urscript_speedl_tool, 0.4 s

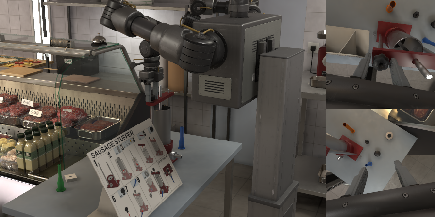R 59 429 2193, -36 93 -11, -30 0 95, 60. L -48 511 1823, 0 100 0, 56 0 83, 42. Base. Camera 842, 0 29 96, 100 0 0

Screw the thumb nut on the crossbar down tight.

speedl(in_tool([0.000, 0.000, 0.000, 0.00, 0.00, 0.00]), a=5) # right
rq_move(117) # right
speedl(in_tool([0.000, -0.001, 0.001, 0.00, 0.01, -2.09]), a=5) # left
rq_move(159) # left
set_base([0.000, 0.000, 0.000])
